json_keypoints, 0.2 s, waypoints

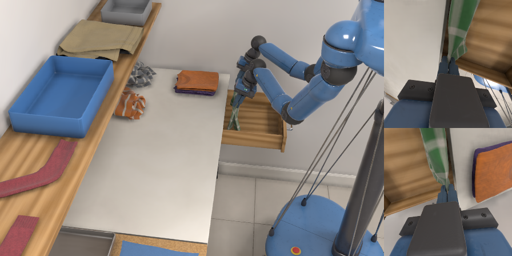R 625 -268 825, 29 21 -93, 87 35 35, 6. L 547 -76 824, 33 13 -94, -87 -35 -35, 7. Base. Camera -143 1607 2083, 38 -69 -62, -87 -49 2
{"right": {"points": [589.7, -293.0, 936.4, 613.7, -272.4, 819.9, 636.5, -263.0, 829.2]}, "left": {"points": [508.0, -91.5, 936.3, 535.9, -80.3, 819.3, 558.9, -70.9, 828.8]}, "base": [0.0, 0.0, 0.000]}

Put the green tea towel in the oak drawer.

{"right": {"points": [585.3, -294.6, 915.8, 607.1, -275.1, 798.7, 630.7, -265.4, 807.8]}, "left": {"points": [503.5, -93.1, 915.7, 529.3, -83.0, 798.1, 553.1, -73.3, 807.4]}, "base": [0.0, -0.2, 0.000]}
